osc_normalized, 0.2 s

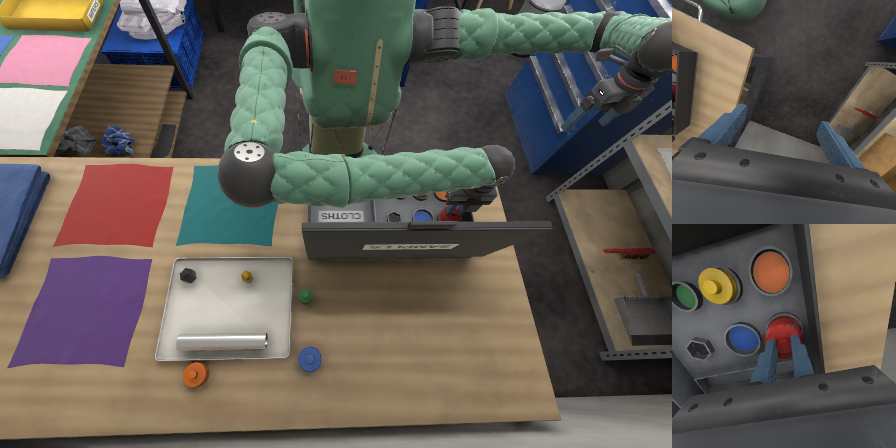R 587 211 64, 0 0 -100, 11 99 0, 20. L 459 528 234, 0 0 -100, -9 100 0, 100. Base. Camera 938 -198 825, -41 9 -91, 13 99 4

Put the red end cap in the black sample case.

[-0.001, 0.001, -0.012, 0.000, 0.000, 0.000, 0.77, 0.000, 0.000, 0.000, 0.000, 0.000, 0.000, -0.82, 0.000, 0.000, 0.000]
